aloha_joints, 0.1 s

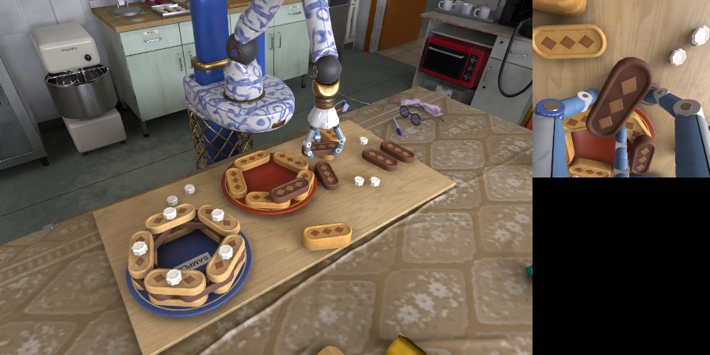R joints -29 30 -31 119 26 36 8, 466 21 104, 4 1 -100, 88 -47 3, 67, tips 0 -43 146, 35 21 146, -36 20 146. Torso joints 512. Base. Camera 1100 -638 706, -64 45 -62, 58 81 -1
[-0.501, 0.516, -0.541, 2.069, 0.454, 0.634, 0.145, 0.47, 0.000, -0.043, 0.146, 0.035, 0.021, 0.146, -0.036, 0.020, 0.146, 0.512, 0.000, 0.000, 0.000]

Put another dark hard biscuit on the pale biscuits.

[-0.470, 0.424, -0.587, 2.208, 0.427, 0.588, 0.121, 0.37, 0.000, -0.036, 0.145, 0.029, 0.016, 0.145, -0.030, 0.015, 0.145, 0.512, 0.000, 0.000, 0.000]
